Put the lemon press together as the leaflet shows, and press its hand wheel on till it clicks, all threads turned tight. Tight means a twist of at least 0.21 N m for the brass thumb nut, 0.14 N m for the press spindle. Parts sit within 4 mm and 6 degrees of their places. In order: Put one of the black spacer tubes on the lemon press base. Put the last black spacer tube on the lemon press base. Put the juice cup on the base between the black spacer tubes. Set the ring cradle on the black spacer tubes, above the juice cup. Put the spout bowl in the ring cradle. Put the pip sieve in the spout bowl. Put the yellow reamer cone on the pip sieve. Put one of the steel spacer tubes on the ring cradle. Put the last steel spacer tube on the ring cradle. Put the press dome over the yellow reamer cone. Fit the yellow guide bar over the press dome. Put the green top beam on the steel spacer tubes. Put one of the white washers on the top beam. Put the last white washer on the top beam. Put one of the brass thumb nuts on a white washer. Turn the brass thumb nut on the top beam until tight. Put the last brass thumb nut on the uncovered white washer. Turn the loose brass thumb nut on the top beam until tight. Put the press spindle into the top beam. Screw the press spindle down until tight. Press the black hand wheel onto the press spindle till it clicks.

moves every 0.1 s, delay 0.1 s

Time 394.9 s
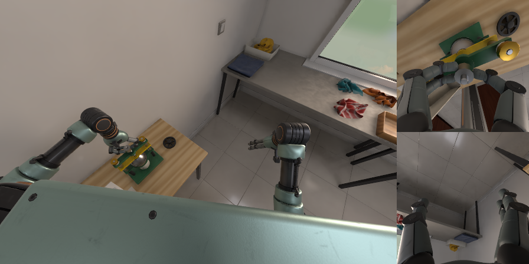C558 R583645320515596526401512513126t500425646i512574647m488574647e572630236 L414650319500600500596500528024t500524630i512484631m488482630e376594249

L502498499501551500500
L502498499500551500500
L502498499500551500500t500492497i500507497m500509495
L502498499500551500500
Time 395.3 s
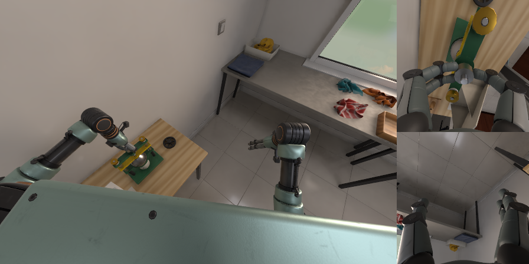C558 R583645320515596526401512513126t500425646i512574647m488574647e572630236 L415650319500600500588500453024t500524630i512484631m488482630e377595249

L502498498500551500500
L502498498500552500500
L502499498500552500500
L502498497500552500500
